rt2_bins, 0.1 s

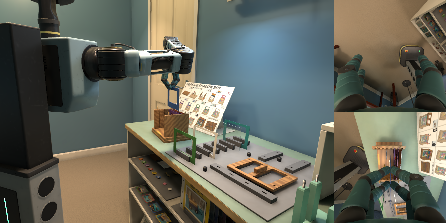R 554 -264 1090, -1 -1 -100, 68 -74 0, 0, tips 19 -6 131, 19 6 131, -19 6 131, -19 -7 131. L 386 422 1132, 0 0 -100, 0 -100 0, 112, tips 19 66 131, 19 -66 131, -19 -66 131, -19 66 131. Base. Camera -534 -638 1203, 92 33 -21, 34 -94 2

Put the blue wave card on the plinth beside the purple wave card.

0 128 128 128 128 128 128 254 128 128 128 128 128 128 128 128 128 128 128 128 128 128 128 128 128 128 0 128 128 128 128 128 128 128 128 128 128 128 128 128 128 128
